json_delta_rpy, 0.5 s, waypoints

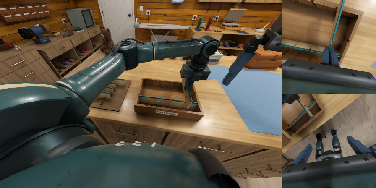R 350 -96 329, 0 0 -100, 0 -100 0, 110. L 545 29 123, 1 0 -100, 37 -93 0, 3. Base. Head 32 46. Camera 98 42 460, 59 36 -72, 52 -85 0

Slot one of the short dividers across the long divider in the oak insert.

{"right": {"position": {"x": -0.2, "y": -0.1, "z": 0.4}, "rotation": {"roll": 0.1, "pitch": 0.0, "yaw": 0.0}}, "left": {"position": {"x": -4.4, "y": 0.5, "z": -6.6}, "rotation": {"roll": 0.9, "pitch": -2.4, "yaw": 0.0}, "grip": 0.00}, "base": {"forward": -0.1, "left": -0.1, "turn_left": 0.0}}
